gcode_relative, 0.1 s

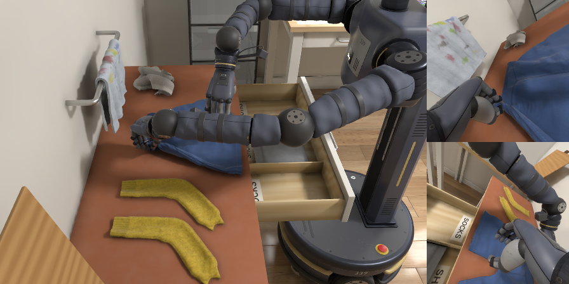R 520 139 847, -1 -4 -100, 21 98 -5, 39, tips 15 20 124, 21 74 125, 4 75 125, -12 75 121, -28 77 109. L 743 185 780, 11 -17 -98, -54 82 -20, 0, tips 15 -38 123, 21 -50 125, 4 -47 125, -13 -47 122, -28 -49 110. Base. Camera 573 1121 1550, -1 -77 -63, -100 1 0

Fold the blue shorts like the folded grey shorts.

T1 G91 G1 X-3.0 Y4.3 Z-1.3 A-0.4 B0.2 C0.5 S39.7
